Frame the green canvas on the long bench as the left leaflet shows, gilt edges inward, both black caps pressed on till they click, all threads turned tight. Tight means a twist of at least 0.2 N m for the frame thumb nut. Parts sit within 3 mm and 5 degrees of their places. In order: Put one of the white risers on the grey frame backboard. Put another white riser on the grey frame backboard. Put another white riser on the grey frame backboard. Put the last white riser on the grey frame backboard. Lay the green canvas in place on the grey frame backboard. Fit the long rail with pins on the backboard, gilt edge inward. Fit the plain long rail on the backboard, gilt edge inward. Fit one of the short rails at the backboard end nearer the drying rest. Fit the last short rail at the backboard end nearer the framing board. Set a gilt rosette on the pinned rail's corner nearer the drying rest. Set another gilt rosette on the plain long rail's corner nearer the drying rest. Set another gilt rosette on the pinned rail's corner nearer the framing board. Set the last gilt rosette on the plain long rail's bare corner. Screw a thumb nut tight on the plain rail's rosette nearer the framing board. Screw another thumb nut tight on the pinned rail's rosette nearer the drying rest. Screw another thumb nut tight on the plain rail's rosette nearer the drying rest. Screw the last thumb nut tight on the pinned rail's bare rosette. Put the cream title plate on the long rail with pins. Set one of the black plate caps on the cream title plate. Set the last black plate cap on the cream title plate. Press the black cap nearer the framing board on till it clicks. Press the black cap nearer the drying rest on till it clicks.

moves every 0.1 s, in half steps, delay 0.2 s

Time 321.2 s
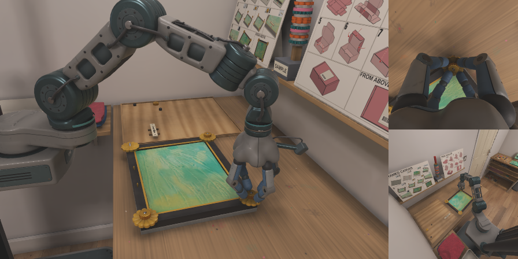C526 R538615403501600500409501458040t500470658i529500657m500528658r484500651e474519417

R497488501t500503499i497500499m500497499r473500510
R493460508499494502500m500496499r474500509
R483444534498478499500r500500501
R468458565500460500500i499500500r511500498e464456528
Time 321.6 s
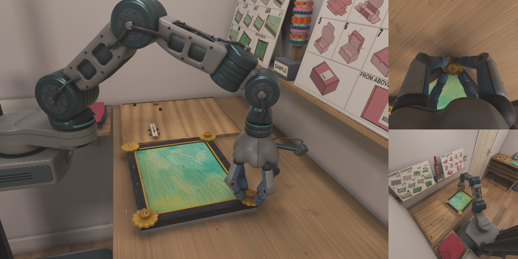C526 R538613403500600500409500458039t500472657i529500658m500530658r463500659e474519417

R460478588500446500500r513500497e462458536
R453492595500438500500e461464540
R450500601500436500500
R450500601501436503500
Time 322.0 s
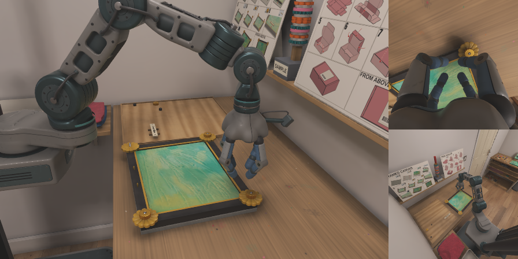C526 R530606420501600500431500428036t500472657i528500657m500528657r471500658e465509426

R451500599501436503500
R452500602500436500500
R452500602500438500500
R450500601502438501500
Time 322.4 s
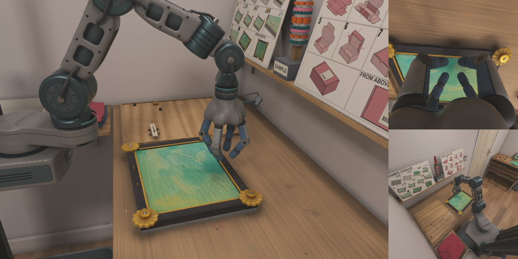C526 R521606438500600500465500406036t500472657i528500657m500528657r472500658e459505433

R451500599501438503500
R453500600500438500500
R452500602500436500500
R450500601502436501500
